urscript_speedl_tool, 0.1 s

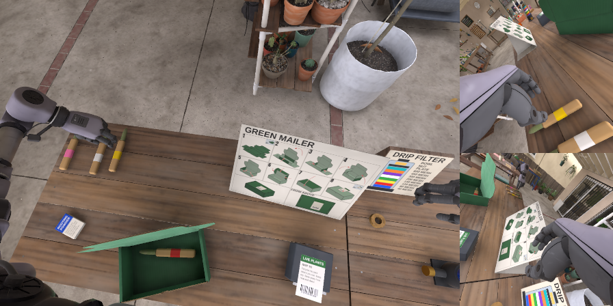R 456 489 57, -13 99 6, -77 -14 62, 43, tips 15 18 124, 23 76 125, 5 76 125, -11 40 66, -27 38 59. L -449 685 306, 0 100 0, -99 0 13, 40, tips 15 -19 125, 23 -74 126, 5 -74 126, -11 -40 66, -27 -38 59. Base. Camera 811, 0 93 36, 100 0 0

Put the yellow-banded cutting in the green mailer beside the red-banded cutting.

speedl(in_tool([0.000, 0.000, 0.000, 0.00, 0.00, 0.00]), a=5) # right
rq_move(140) # right
set_thumb([0.000, 0.000, 0.000]) # right
set_index([0.000, 0.000, 0.000]) # right
set_middle([0.000, 0.000, 0.000]) # right
set_ring([0.000, 0.000, 0.000]) # right
set_little([0.000, 0.000, 0.000]) # right
speedl(in_tool([-0.006, 0.021, 0.160, 0.00, 0.00, 0.00]), a=5) # left
rq_move(148) # left
set_thumb([0.000, 0.000, 0.000]) # left
set_index([0.000, 0.000, 0.000]) # left
set_middle([0.000, 0.000, 0.000]) # left
set_ring([0.000, 0.000, 0.000]) # left
set_little([0.000, 0.000, 0.000]) # left
set_base([0.000, 0.000, 0.00])
